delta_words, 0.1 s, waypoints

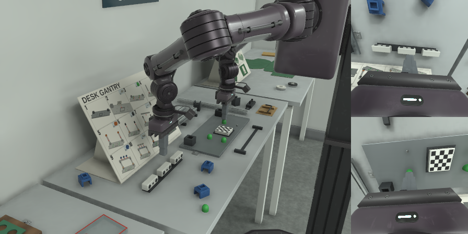R 226 575 1384, 0 100 0, -46 0 -89, 0. L -29 526 969, 0 100 1, -45 1 -89, 0. Base. Camera 1399, 1 39 92, 100 -2 0

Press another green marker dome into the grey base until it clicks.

R down 16 near 1 tipaway 0 L down 1 tipnear 1 open 1 B500500500
